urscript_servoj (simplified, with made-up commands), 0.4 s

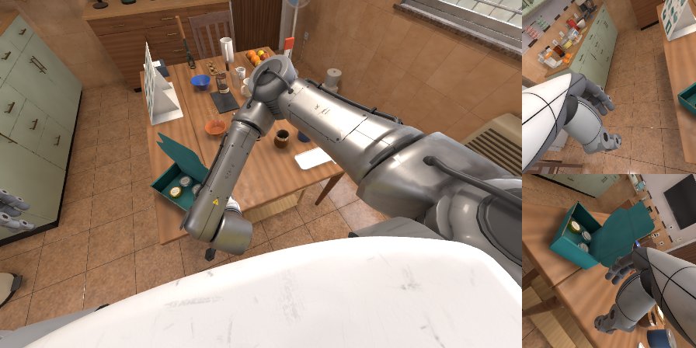R joints 87 7 -104 125 -145 105 -68, 359 31 170, 23 -25 -94, 90 42 11, 67, tips 12 9 134, 25 93 135, 7 92 135, -11 43 71. L joints 91 122 -90 144 -113 74 -94, 361 440 387, 0 -1 -100, -77 -64 0, 43, tips 14 -21 134, 25 -80 135, 7 -80 135, -11 -81 132. Torso joints 822. Base. Head -15 58. Camera 120 -15 746, 51 -14 -85, -26 -97 0
right: servoj([1.5146, 0.1184, -1.8095, 2.1892, -2.5322, 1.8288, -1.1885])
right: rq_move(90)
right: set_thumb([0.012, 0.009, 0.134])
right: set_index([0.025, 0.093, 0.135])
right: set_middle([0.007, 0.092, 0.135])
right: set_ring([-0.011, 0.043, 0.071])
left: servoj([1.5835, 2.1296, -1.5684, 2.5075, -1.9786, 1.2941, -1.6366])
left: rq_move(149)
left: set_thumb([0.014, -0.021, 0.134])
left: set_index([0.025, -0.080, 0.135])
left: set_middle([0.007, -0.080, 0.135])
left: set_ring([-0.011, -0.081, 0.132])
set_torso([0.822])
set_base([0.000, 0.000, 0.0000])
set_head([-0.2606, 1.0154])

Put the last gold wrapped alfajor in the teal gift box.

right: servoj([1.6249, 0.3042, -1.9739, 2.2612, -2.4962, 1.6820, -0.9760])
right: rq_move(89)
right: set_middle([0.007, 0.093, 0.135])
left: servoj([1.5826, 2.1304, -1.5693, 2.5079, -1.9802, 1.2932, -1.6362])
left: set_index([0.025, -0.081, 0.135])
left: set_middle([0.006, -0.081, 0.135])
set_base([0.000, 0.000, 0.0003])
